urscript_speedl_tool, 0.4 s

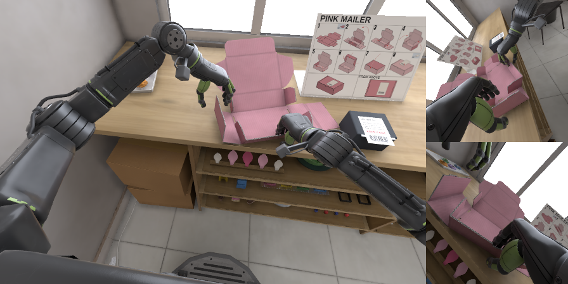R 224 518 421, -6 93 35, -17 -36 92, 21, tips 15 16 124, 21 51 126, 4 52 125, -12 52 122, -28 57 109. L 6 417 465, 0 100 0, -98 0 -18, 54, tips 15 -12 124, 21 -81 125, 4 -82 126, -13 -82 122, -27 -84 110. Base. Head 8 53. Camera 1369, 0 80 60, 100 0 0

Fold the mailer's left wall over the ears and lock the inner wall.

speedl(in_tool([0.000, 0.000, 0.000, 0.00, 0.00, 0.00]), a=5) # right
rq_move(255) # right
set_thumb([0.005, 0.065, -0.016]) # right
set_index([-0.003, -0.032, -0.014]) # right
set_middle([0.003, -0.017, -0.007]) # right
set_ring([0.000, -0.004, 0.000]) # right
set_little([0.001, -0.011, 0.001]) # right
speedl(in_tool([0.000, 0.000, 0.000, 0.00, 0.00, 0.00]), a=5) # left
rq_move(110) # left
set_thumb([0.000, 0.000, 0.000]) # left
set_index([0.000, 0.000, 0.000]) # left
set_middle([0.000, 0.000, 0.000]) # left
set_ring([0.000, 0.000, 0.000]) # left
set_little([0.000, 0.000, 0.000]) # left
set_base([0.000, 0.000, 0.000])
set_head([0.00, 0.00])
